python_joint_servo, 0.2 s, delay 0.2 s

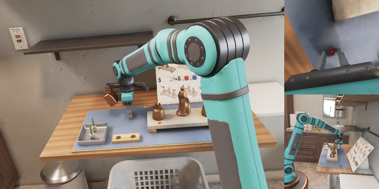R joints -22 13 102 0 65 -60, 706 261 789, 0 0 -100, -99 14 0, 36. Camera -289 292 1364, 90 -8 -44, -14 -99 -9
arm.servo_j([-0.386, 0.227, 1.784, -0.003, 1.128, -1.040])
arm.gripper.move(0.036)

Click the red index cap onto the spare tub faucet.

arm.servo_j([-0.386, 0.229, 1.789, -0.003, 1.121, -1.040])
